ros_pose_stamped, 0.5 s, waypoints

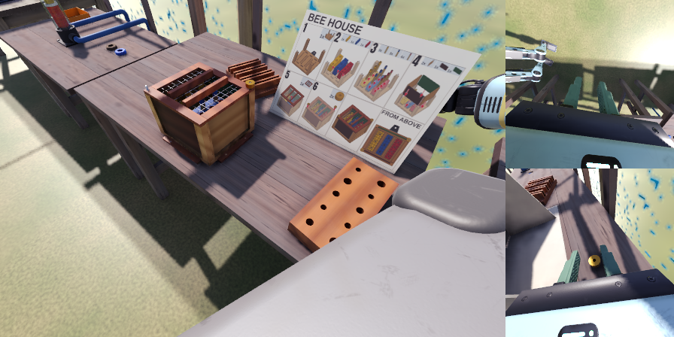R 523 -726 46, 85 15 -50, 17 -99 0, 38. L 469 384 315, 0 -1 -100, 97 22 0, 30. Base. Head -29 52. Camera 189 -36 479, 55 -30 -78, -48 -88 0
right_pose: {position: {x: 0.5229, y: -0.7255, z: 0.0455}, orientation: {x: -0.862, y: -0.074, z: -0.500, w: 0.045}}
right_gripper: {position: 0.0383}
left_pose: {position: {x: 0.4690, y: 0.3844, z: 0.3151}, orientation: {x: 0.623, y: 0.783, z: -0.003, w: 0.003}}
left_gripper: {position: 0.0301}
base: {forward: 0.0000, left: 0.0000, turn_left: 0.000}
head: {pan: -0.501, tilt: 0.899}

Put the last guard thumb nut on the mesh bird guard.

right_pose: {position: {x: 0.5282, y: -0.7277, z: 0.0140}, orientation: {x: -0.861, y: -0.069, z: -0.502, w: 0.046}}
left_pose: {position: {x: 0.4692, y: 0.3845, z: 0.3150}, orientation: {x: 0.623, y: 0.783, z: -0.003, w: 0.003}}
